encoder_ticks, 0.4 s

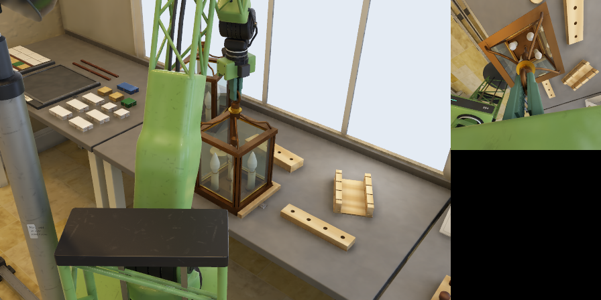R joints 17 18 122 0 39 -54, 624 -171 348, 0 0 -100, 60 -80 0, 7. Torso joints 678. Base. Camera -706 -120 1029, 84 -1 -54, -1 -100 2
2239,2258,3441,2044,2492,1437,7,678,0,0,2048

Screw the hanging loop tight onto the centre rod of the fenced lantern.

2240,2257,3444,2051,2489,1874,5,678,0,0,2048
